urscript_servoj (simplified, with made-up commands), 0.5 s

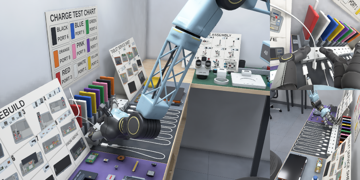R joints -35 73 -9 87 87 -57 44, 856 162 75, 69 -63 -37, -50 -77 39, 28, tips 0 -27 176, 30 125 157, 0 25 178, -30 124 158. Torso joints 601. Base. Camera 640 1054 574, 7 -93 -36, -100 -8 1
servoj([-0.6186, 1.2657, -0.1563, 1.5198, 1.5145, -0.9875, 0.7689])
rq_move(208)
set_thumb([0.000, -0.027, 0.176])
set_index([0.030, 0.125, 0.157])
set_middle([0.000, 0.025, 0.178])
set_ring([-0.030, 0.124, 0.158])
set_torso([0.601])
set_base([0.000, 0.000, 0.0000])

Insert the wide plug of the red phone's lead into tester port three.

servoj([-0.6050, 1.2857, -0.1681, 1.4948, 1.5038, -0.9700, 0.7689])
set_index([0.030, 0.124, 0.157])
set_middle([0.000, 0.024, 0.177])
set_ring([-0.030, 0.125, 0.157])
set_torso([0.602])
set_base([0.000, 0.000, -0.0003])
